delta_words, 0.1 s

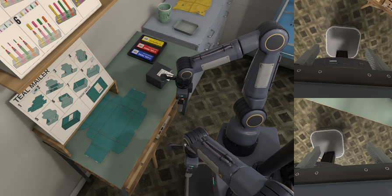R 126 886 589, 0 100 0, 14 0 99, 110. L 139 925 300, 0 100 0, 14 0 99, 110. Base. Camera 1928, -3 83 56, 100 4 0

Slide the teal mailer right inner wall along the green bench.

R right 1 down 20 L right 1 down 20
